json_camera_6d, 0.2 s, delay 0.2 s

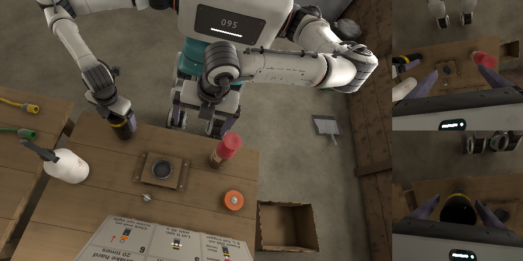R -289 -33 776, -13 40 91, 91 41 -5, 112. L 12 -15 609, -13 40 91, 98 22 4, 128. Base. Camera 845, 13 -40 -91
{"right": {"position": [-0.289, -0.033, 0.776], "rotation": [0.393, -0.820, 0.417, 0.911, 0.409, -0.053], "gripper": 0.112}, "left": {"position": [0.012, -0.015, 0.609], "rotation": [0.182, -0.889, 0.421, 0.975, 0.218, 0.040], "gripper": 0.128}, "base": [0.000, 0.000, 0.000]}

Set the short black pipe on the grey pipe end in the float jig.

{"right": {"position": [-0.293, -0.019, 0.807], "rotation": [0.392, -0.819, 0.420, 0.911, 0.408, -0.055], "gripper": 0.112}, "left": {"position": [0.012, -0.015, 0.608], "rotation": [0.182, -0.889, 0.421, 0.975, 0.218, 0.040], "gripper": 0.128}, "base": [0.000, 0.000, 0.000]}
